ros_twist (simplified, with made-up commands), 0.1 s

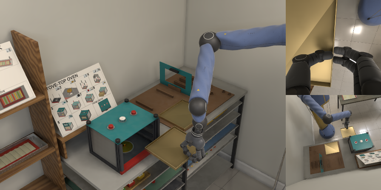R 675 122 84, 13 -7 -99, -85 50 -15, 0, tips 0 -11 157, 15 9 159, -15 8 160. Base. Camera 594 1622 1440, 19 -82 -54, -98 -21 -2

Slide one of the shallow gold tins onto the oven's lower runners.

twist: {linear: {x: 0.138, y: 0.212, z: 0.002}, angular: {x: 0.00, y: 0.00, z: 0.00}}
gripper: {position: 0.000}
thumb: {thumb_x: 0.000, thumb_y: 0.000, thumb_z: 0.000}
index: {index_x: 0.000, index_y: 0.000, index_z: 0.000}
middle: {middle_x: 0.000, middle_y: 0.000, middle_z: 0.000}
cmd_vel: {linear: {x: 0.000, y: 0.000}, angular: {z: 0.00}}
